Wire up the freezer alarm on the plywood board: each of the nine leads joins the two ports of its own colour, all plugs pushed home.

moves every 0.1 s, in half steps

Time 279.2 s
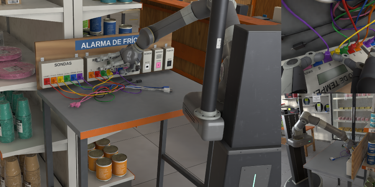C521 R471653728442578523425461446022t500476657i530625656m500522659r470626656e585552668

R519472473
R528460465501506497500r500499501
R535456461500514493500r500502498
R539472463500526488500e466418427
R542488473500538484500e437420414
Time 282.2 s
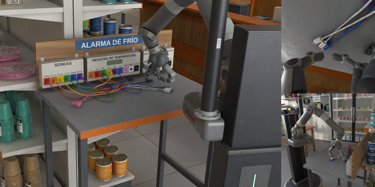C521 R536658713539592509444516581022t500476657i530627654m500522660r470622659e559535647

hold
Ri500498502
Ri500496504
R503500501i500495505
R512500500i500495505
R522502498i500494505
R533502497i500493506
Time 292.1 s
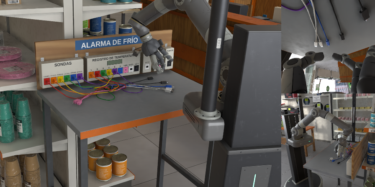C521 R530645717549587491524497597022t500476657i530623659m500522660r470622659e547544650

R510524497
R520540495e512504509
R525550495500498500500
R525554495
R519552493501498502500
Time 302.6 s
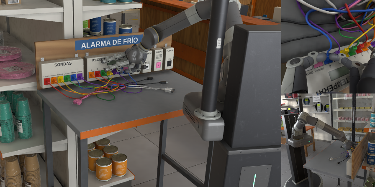C521 R478655732445580525423464447007t500483657i530626655m500513661r470624658e589552668

R500500496t500498500m500501500
R505500492t500497500m500502500
R507500489499500498500t500496500m500503499r500501500
R507498489t500495500i500499501m500506499r500499501
R506498490499498498500t500498500m500505499r500501500
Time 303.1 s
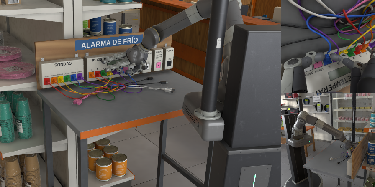C521 R479654729446580525423464447018t500478657i530626655m500519660r470624657e590551667

R505500492t500500501m500502500
Ri500499501
R500500500
hold
Rt500505500m500495500
hold
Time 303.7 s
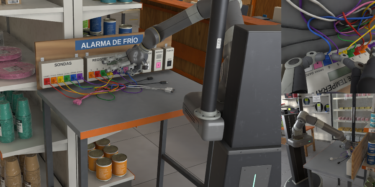C521 R480655729446581524423464447014t500480658i530625657m500517661r470625656e591550667

Rt500505500m500494500
Rt500504500m500494500
Rt500503500m500494500
Rt500504500m500494500
Rt500504500
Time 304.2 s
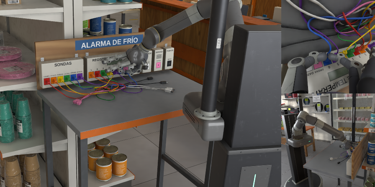C521 R480655729446581524423464447000t500485658i530625657m500509661r470625656e591550667

Rt500504499m500494499
Rt500504497i500499501m500492495r500498501
Rt500513491i500493506m500478485r500495504
Rt500521485m500467473r500493506
Rt500523483i500492506m500464469r500492506
Ri500492506r500492506
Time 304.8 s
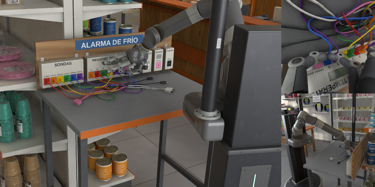C521 R480654729446581524423464447000t500486659i530618662m500509662r470618662e591550667

Rt500524482i500492506r500492506
Ri500492505m500464468r500492505
R496500505i500492505r500492505
R493500509i500492505m500463468r500492505
R490500515i500492505r500492505
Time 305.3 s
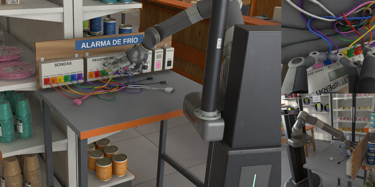C521 R480654729446581524423464447000t500486659i530606671m500509662r470606670e590551667

R488500519i500492504r500492504
R486500523i500494503r500492504
R483500526501500502500i500495502r500494503
R483500526
hold
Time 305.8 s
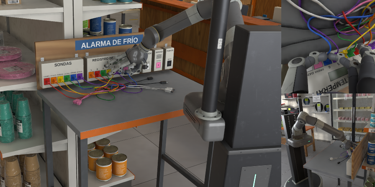C521 R480654729446581523423464448000t500486658i530596676m500509662r470595676e590552668

hold
Rt500521485i500502499m500466472r500502499
R484500524t500509492i500513493m500483485r500514492
R486500523t500495498i500520488m500504496r500517491
R488500519t500490500i500521486m500513499r500521487
R492496514t500489502i500518487m500514501r500517487
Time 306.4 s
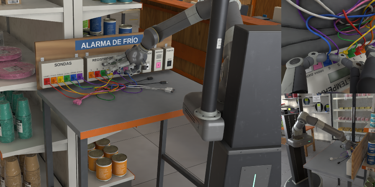C521 R479655729446581523423464448009t500483655i530617663m500516659r470615665e590552668

R495492512t500488504i500511492r500512490
R501492509t500489504m500503500
R507490503t500490504
R511484491499500498500t500492504m500499500
R516480472t500501500
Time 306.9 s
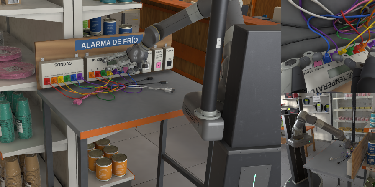C521 R480652728446581524423464448027t500471659i530625657m500522660r470624657e591549666

R519466461499502498500t500504499
R517458455499506498500
R501466446500516496500
R487482443500528493500e422420423
R477490442501534490500e407430418
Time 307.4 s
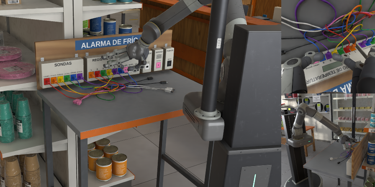C521 R481644714454583532414467461023t500476658i530625657m500522660r470624657e585532652

R477492446501534490500e410448423
R478496451499534491500e422466435
R474498453499534491500e434482451
R473500451499534491500e445494465
R469500440498542489500e444502475
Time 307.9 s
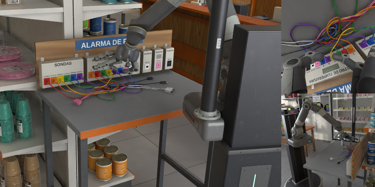C521 R475644700474586543404475492023t500476658i530625657m500522660r470624657e565524636

R462500427497550488500e429512475
R453500416496556486500e415522474
R449502407493562484500
R449502402491568485500
R446502397487570487500
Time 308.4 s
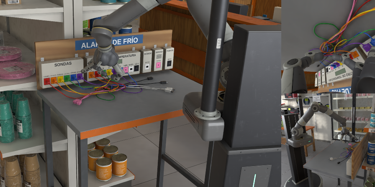C521 R463644676511590542414488549023t500476658i530625657m500522660r470624657e542531629

R445502396486570488500
R447504394484570489500
R446504393483570491500
R446504393482572492500
R448504396481570495500
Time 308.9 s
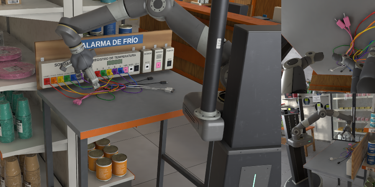C521 R449644645538592510465504593023t500476658i530625657m500522660r470624657e517550622

R447508399480570498500
R452514403482566501500
R462530425485552502500
R474542448488536503500
R486550476492518502500
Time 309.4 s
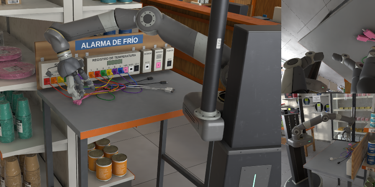C521 R438651624536591480512516598023t500476658i530625657m500522660r470624657e508565620

R497548495497506502500
R500536500
R501522497
R501510486i500499501
R504506475i500499501
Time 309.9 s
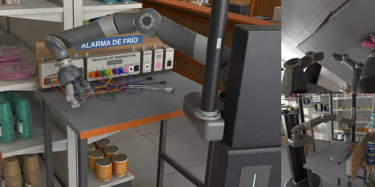C521 R438658622535592480513516598023t500476658i530627654m500522660r470624657e508567621

R506504464
R512502453
R520502451i500496504
R526502457i500495504
R530502461
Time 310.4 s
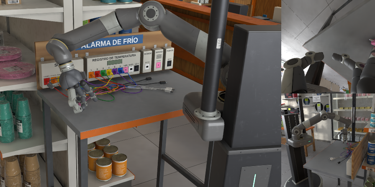C521 R443658610535592480513516598022t500476658i530625657m500522660r470624657e510560618

R531500463i500496503
R533498466i500501500
R533498469
R525498476e515480505
R517500485
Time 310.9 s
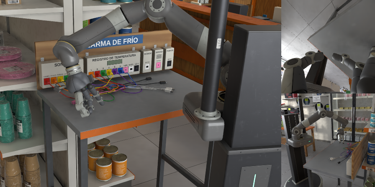C521 R451658602535591479513517598022t500476658i530625657m500522660r470624657e515551618

R509500495
hold
hold
hold
R500484500
R498466501
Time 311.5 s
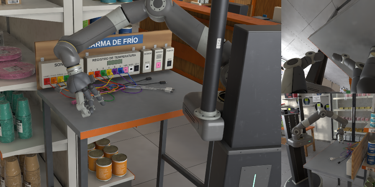C521 R452657601535591479513517598022t500476658i530625657m500522660r470624657e516550618

R486448511500502500500
R469440523500504500500
R447456536500506500500
R431478548500508500500
R429508549499508498500
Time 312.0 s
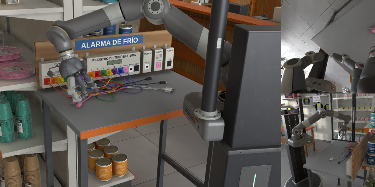C521 R441645609533592478517517597022t500476658i530625657m500522660r470624657e512555617

R438532541499508498500
R461548525
R484556512501502502500
R498548504
R500534500
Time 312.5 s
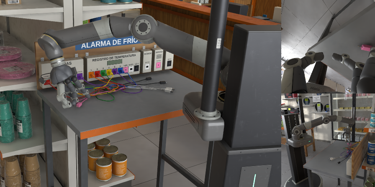C521 R431656615533591476521517596022t500476658i530625657m500522660r470624657e504573617

R505520497
R513512495
R522504494
R530500492
R537498492
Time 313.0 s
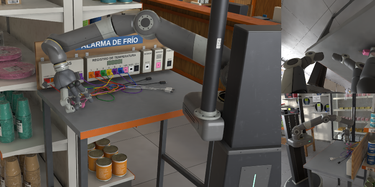C521 R436660614533591477521517596022t500476658i530625657m500522660r470624657e507567619

R540498493e527458519
R536496495e525466518
R530492496
R521478497
R512462500
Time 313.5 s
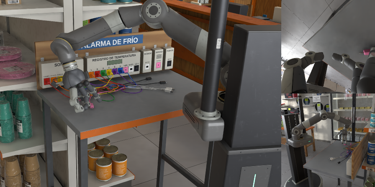C521 R445657612533592476521517596022t500476658i530625657m500522660r470624657e514557622

R505450516501510497500
R502448531503526493500
R500460556506544490500
R503476575506560487500
R504488589505570485500
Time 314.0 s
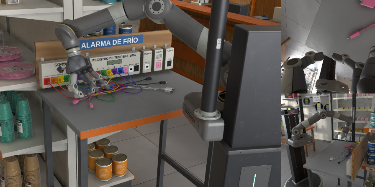C521 R445646624530591470552511585022t500476658i530625657m500522660r470624657e517554625

R504494593504572484500
R504500589501570483500
R503502584500568484500
R504502570499556487500
R504500549498538492500
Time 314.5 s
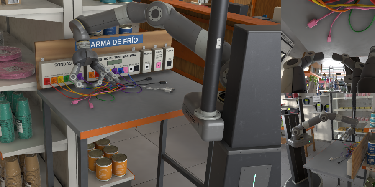C521 R446645647519587455594498535022t500476658i530625657m500522660r470624657e519562636

R501500525498520497500
R500500507
hold
hold
R502510496
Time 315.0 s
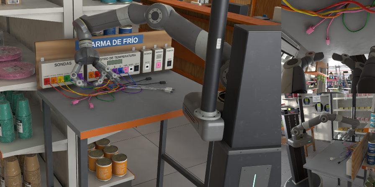C521 R446645650516586452596497527022t500476658i530625657m500522660r470624657e519563637

R502524492500496500500e501506506
R502540487500492500500
R502552485500492500500
R503556482501492502500
R503552486501494502500
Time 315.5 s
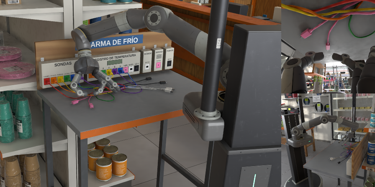C521 R446657646519586453594497533022t500476658i530625657m500522660r470624657e518566638

R502540492
R501532497
R502526499
R501522502
R501512502
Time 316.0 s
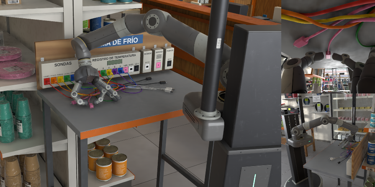C521 R447666645520587454594497533022t500476658i530626656m500522660r470624657e517570639

R501510502500498500500i500499501
hold
hold
Ri500499501
Rt500500501
Rt500504501i500497503m500496500
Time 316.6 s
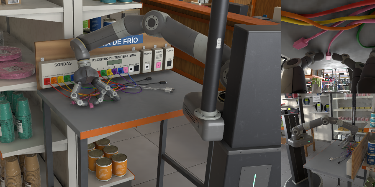C521 R447667645521587455594495534022t500476657i530628654m500522660r470624657e516571638

Ri500497503m500495500
Rt500504500m500495500
Rt500504500m500495500
Rm500495500
Rt500502498i500497503m500494497r500500501
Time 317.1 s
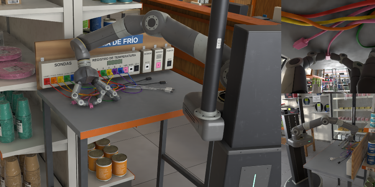C521 R447666645521587455594495534012t500481658i530627655m500516661r470624657e516571638

Rt500511493i500494505m500480488r500495504
Rt500520488i500490508m500469478r500493506
Rt500522486i500492507m500467475r500490508
Rm500467475r500494505
R500504500m500466475r500496503
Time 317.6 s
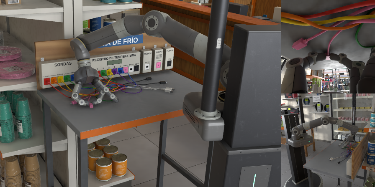C521 R447667646521587455594495534008t500482657i530626656m500514659r470611668e516571638

Rt500522486r500498501
Rr500498501
Ri500501499r500509493
Rm500465474r500515488
Ri500501499r500515488
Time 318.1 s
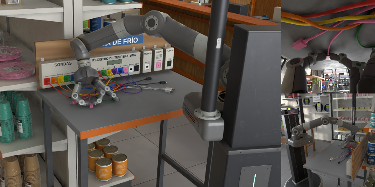C521 R447667646521587455594495534008t500483657i530628654m500514660r470620661e516571638

hold
Ri500498502r500504496
Ri500496503
Ri500494505
hold
hold
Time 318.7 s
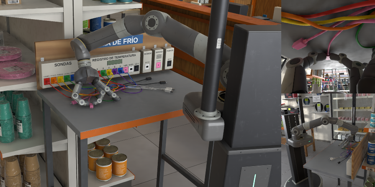C521 R447667646521587455594495534008t500483657i530627654m500514660r470622660e516571638

hold
R500498500
R503488501499496503500
R507472500499488503500
R515456502500478500500i500501500r500506495
R530446508502462496500i500503498
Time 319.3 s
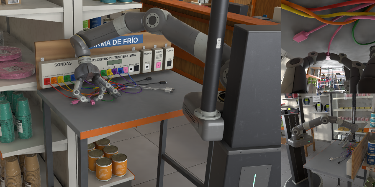C521 R449661646524587457590496542008t500483657i530624657m500514660r470623659e517568637

R545444513504446495500r500504496
R557446517506432494500r500501499
R567450523508420493500
R572456527509416495500
R575464532510418497500e542418473
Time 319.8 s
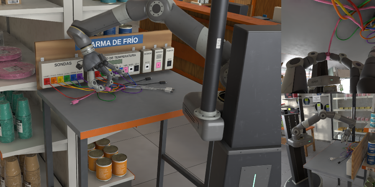C521 R465647653547588487545489589008t500483657i530626656m500514660r470626655e520552628

R576472541510420497500
R574480547511420498500
R575486548510422501500
R575490548508424502500
R570492547508430502500
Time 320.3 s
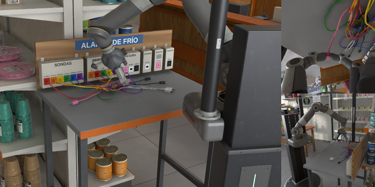C521 R486642667539587530472480594008t500483657i530626656m500514660r470626655e539529622

R560494541507440503500
R542494528505456504500
R529496518502472503500
R514498508501486502500
R504500502
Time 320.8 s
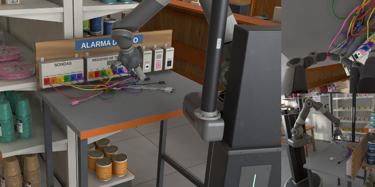C521 R496641674522586545440476576008t500483657i530626656m500514660r470626655e553519617

hold
hold
R501494502
R503490505500496500500
R510492517501484502500
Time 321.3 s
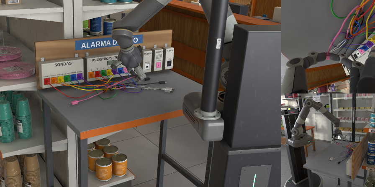C521 R496640675522586545439476575008t500483657i530626656m500514660r470626655e553519617

R517494529502472503500
R528500546502456503500
R531508560503442505500
R528514570502432508500
R522516573501430509500
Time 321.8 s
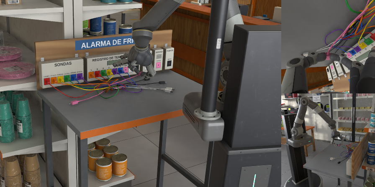C521 R501642689496586551413472540008t500483657i530626656m500514660r470626655e565514616

R513514562501442509500
R505512551501454506500
R499512542500460504500
R499512542499462505500
R499512542499466505500
